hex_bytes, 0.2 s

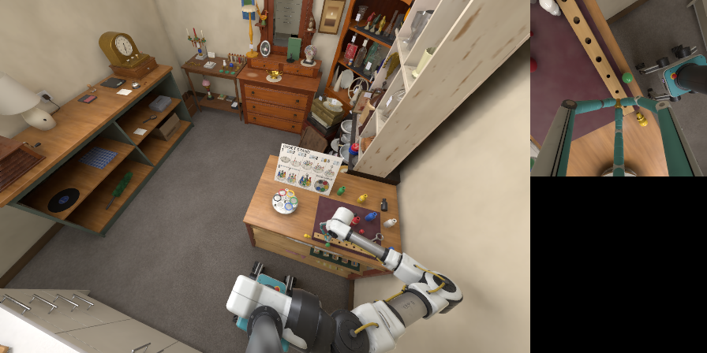R 362 1093 295, 0 100 0, -97 0 -23, 9, tips 0 -12 197, 9 5 197, -9 6 197. Base. Camera 1972, 0 84 55, 100 1 0

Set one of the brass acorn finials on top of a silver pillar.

62F9967AC800800800FFF800800800800800800800800800800800800
